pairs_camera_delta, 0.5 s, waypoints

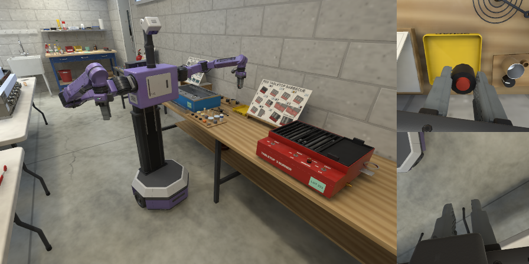R -452 -77 1015, 1 89 46, 15 45 -88, 24. L 356 -397 1758, 2 89 46, -39 -42 82, 31. Base. Camera 710, -1 -89 -46

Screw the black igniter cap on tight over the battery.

R: position x=+0 y=+0 z=+0 rotation rx=+0.1 ry=+0.0 rz=+0.0 | L: position x=+61 y=+25 z=-145 rotation rx=-0.3 ry=-30.2 rz=-15.9 grip=-6 | base forward=+0 left=+0 turn_left=+0.0
